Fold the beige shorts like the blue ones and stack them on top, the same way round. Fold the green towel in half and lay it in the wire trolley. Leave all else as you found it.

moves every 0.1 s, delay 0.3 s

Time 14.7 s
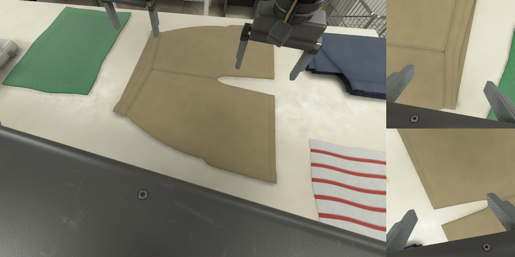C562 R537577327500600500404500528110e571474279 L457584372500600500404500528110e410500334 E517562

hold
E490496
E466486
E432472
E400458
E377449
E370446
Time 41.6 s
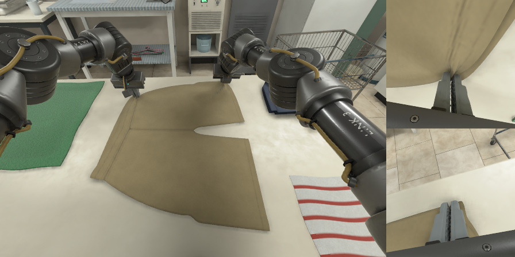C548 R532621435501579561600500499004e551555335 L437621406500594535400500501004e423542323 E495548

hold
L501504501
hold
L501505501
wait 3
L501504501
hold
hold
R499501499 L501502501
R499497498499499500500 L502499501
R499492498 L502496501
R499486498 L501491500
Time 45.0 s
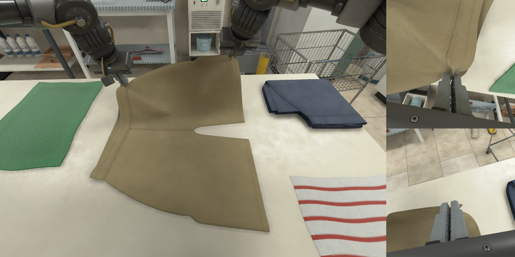C548 R531575405500576565600500500004e581520327 L437591385501591542400500501004e398516309 E495548

R499486463500500500500e502464478 L499493474501500500500
R499488462501501500500e502469479 L499494473501500500500
R499489461e502474481 L500495473501500500500
R500491461501500500500e500474479 L500496472502500500500
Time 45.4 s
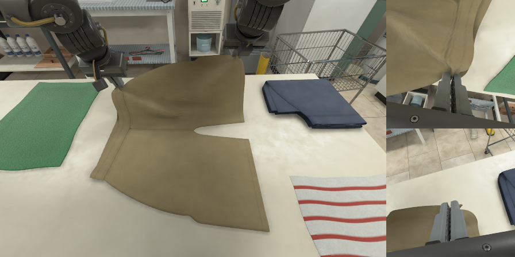C548 R531568389500575566600500500004e585502318 L437587373501590544400500501004e391511303 E495548

R500493462e499476480 L500498473
R500494462e499480483 L499499474501500500500
R499495466500500500500e496481483 L500500477
R500497470e493479481 L501501480
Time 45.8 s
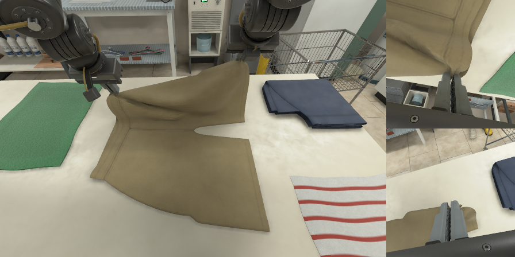C548 R531563373500573568600500499004e585491309 L437585362501588547400500501004e386509299 E495548

R500499475e493483485 L503503482500500500500e491519505
R500500479500500500500e495489490 L500501486501500500500e486540513
R500501484 L497502491e488538511
R499500489 L496501495e493519504
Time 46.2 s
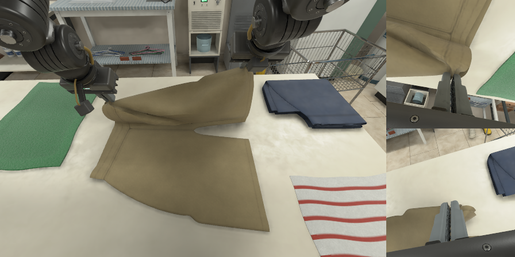C548 R531562360500573568600500499004e583483302 L437585353501588547400500501004e383510298 E495548

R499499494500500500500 L499500497500501500500
hold
R501500499
hold
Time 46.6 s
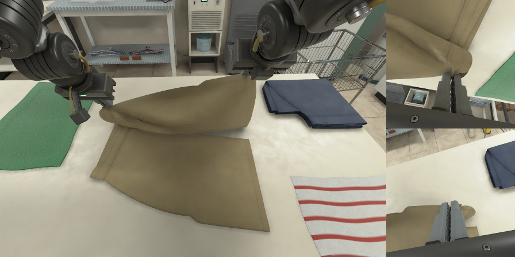C548 R531562354500573568600500499004e583482300 L437586349501588548400501501004e380520300 E495548

hold
hold
hold
hold
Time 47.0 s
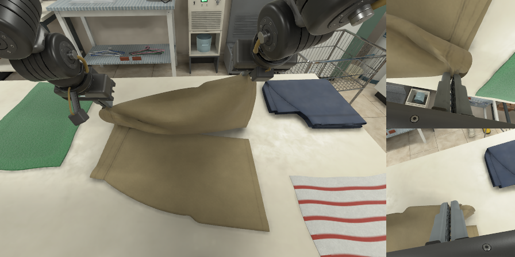C548 R531562353500573569600500499004e583481300 L437586349502588548400501502004e379520300 E495548

hold
hold
hold
hold
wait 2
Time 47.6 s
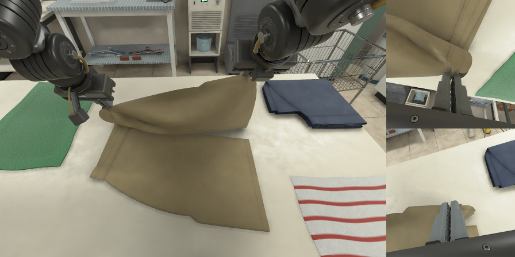C548 R531562353500573569600500499004e583482300 L437586349502588548400501502004e379520300 E495548

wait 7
L500498502501503502500e501493498
L500496504501507505500e503486496
L501495506502510506500e504484495
L500494506502511507500e504483494
L500494506502510506500e504483494
L500495505502509505500e505484494
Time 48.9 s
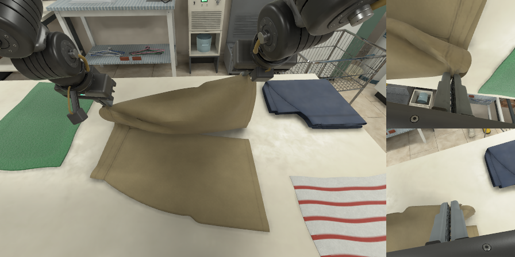C548 R531562353500573569600500499004e583482300 L437585351501587549401495510004e380516299 E495548

L500497503501505503500e503490496
L500498501501502502500
L500500500
hold
